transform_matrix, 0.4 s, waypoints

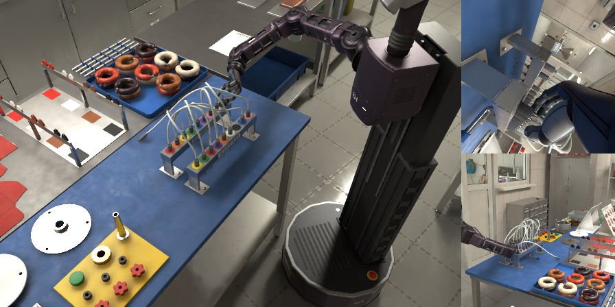R 499 -301 133, 87 43 -24, -44 90 0, 23, tips 12 21 104, 20 57 106, 5 58 105, -8 34 54, -18 33 48. Base. Camera 757 844 1077, -17 -66 -73, -97 24 0
matrix: -0.218 -0.439 0.872 0.499 -0.104 0.898 0.427 -0.301 -0.970 0.003 -0.241 0.133; gripper: 0.023; thumb: 0.012 0.021 0.104; index: 0.020 0.057 0.106; middle: 0.005 0.058 0.105; ring: -0.008 0.034 0.054; little: -0.018 0.033 0.048
base: 0.000 0.000 0.000

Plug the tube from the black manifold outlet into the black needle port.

matrix: -0.216 -0.440 0.872 0.497 -0.107 0.898 0.427 -0.298 -0.971 -0.002 -0.241 0.145; gripper: 0.029; thumb: 0.013 0.019 0.104; index: 0.020 0.061 0.106; middle: 0.005 0.060 0.105; ring: -0.008 0.034 0.056; little: -0.018 0.033 0.050
